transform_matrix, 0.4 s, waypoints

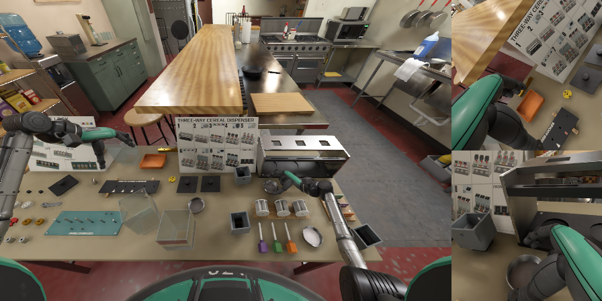R 486 -231 845, 1 71 -70, 100 5 7, 81, tips 15 -1 125, 24 95 126, 7 95 125, -10 40 66, -22 39 60. L 454 387 1091, 1 1 -100, -90 43 0, 96, tips 15 12 123, 21 -106 124, 4 -106 125, -13 -107 122, -28 -104 102. Base. Head 0 45. Camera 83 0 1484, 70 0 -71, 0 -100 0
right matrix: -0.084 0.996 0.014 0.486 0.700 0.049 0.713 -0.231 0.709 0.070 -0.701 0.845; gripper: 0.081; thumb: 0.015 -0.001 0.125; index: 0.024 0.095 0.126; middle: 0.007 0.095 0.125; ring: -0.010 0.040 0.066; little: -0.022 0.039 0.060
left matrix: -0.435 -0.901 0.008 0.454 -0.901 0.435 0.008 0.387 -0.010 -0.004 -1.000 1.091; gripper: 0.096; thumb: 0.015 0.012 0.123; index: 0.021 -0.106 0.124; middle: 0.004 -0.106 0.125; ring: -0.013 -0.107 0.122; little: -0.028 -0.104 0.102
base: 0.000 0.000 0.000
head: -0.001 0.784

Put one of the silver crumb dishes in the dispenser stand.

right matrix: -0.081 0.997 0.012 0.487 0.697 0.048 0.716 -0.230 0.713 0.066 -0.698 0.816; little: -0.021 0.039 0.060
left matrix: -0.435 -0.901 0.008 0.454 -0.901 0.435 0.008 0.386 -0.010 -0.004 -1.000 1.091
head: -0.002 0.783
